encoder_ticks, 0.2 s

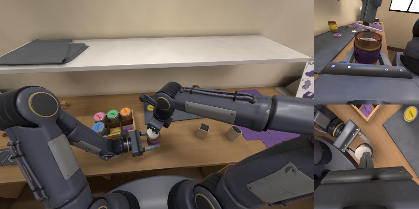R joints -19 6 23 115 -16 61 -7, 323 -38 192, 14 19 -97, 82 -57 0, 0. L joints -10 37 -9 140 101 67 2, 318 -36 103, 16 -98 -14, -99 -16 0, 66. Torso joints 421. Base. Head -8 46. Camera 51 -11 635, 68 -9 -73, -13 -99 0
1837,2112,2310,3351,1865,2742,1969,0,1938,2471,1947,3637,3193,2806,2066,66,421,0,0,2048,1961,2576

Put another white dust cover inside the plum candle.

1840,2112,2308,3354,1866,2738,1966,0,1938,2470,1947,3637,3193,2806,2066,56,421,0,0,2048,1963,2576
